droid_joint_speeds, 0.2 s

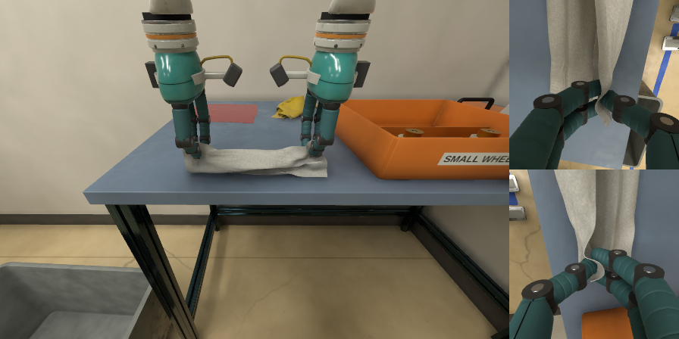R joints 95 47 -87 95 87 -73 69, 501 -105 57, 14 -1 -99, 99 -1 14, 0, tips 0 -5 146, 12 5 147, -12 3 148. L joints 116 42 -118 95 -74 51 -114, 501 100 56, 14 0 -99, -99 1 -14, 0, tips 0 15 143, 12 5 145, -12 4 144. Torso joints 482. Base. Head 0 32. Camera 198 0 199, 85 0 -53, 0 -100 0

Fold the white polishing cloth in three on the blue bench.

[-0.03, -0.04, 0.05, -0.20, 0.18, -0.05, -0.21, 1.00, 0.000, 0.000, 0.000, 0.000, 0.000, 0.000, 0.000, 0.000, 0.000, -0.10, -0.04, 0.10, -0.22, 0.22, 0.17, -0.27, 1.00, 0.000, 0.000, 0.000, 0.000, 0.000, 0.000, 0.000, 0.000, 0.000, 0.000, 0.000, 0.000, 0.00, 0.00, 0.00]
